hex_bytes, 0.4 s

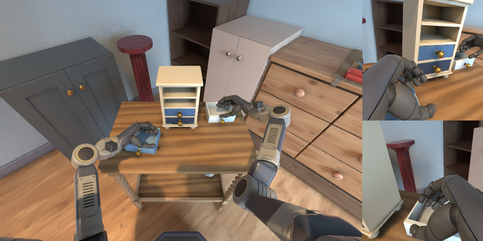R 182 514 525, -75 65 11, -9 -27 96, 42, tips 14 18 125, 21 75 125, 4 75 125, -12 76 122, -28 77 110. L -108 509 364, 76 63 13, -9 31 -95, 42, tips 15 -19 124, 21 -75 125, 4 -75 125, -13 -75 121, -27 -78 110. Base. Head 0 48. Camera 1349, 0 74 67, 100 0 0

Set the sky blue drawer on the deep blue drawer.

8028028048008008009078008008008008008008008008008008008008008008006938AC669738846855908800800800800800800800800800800800800800800800800800800800800
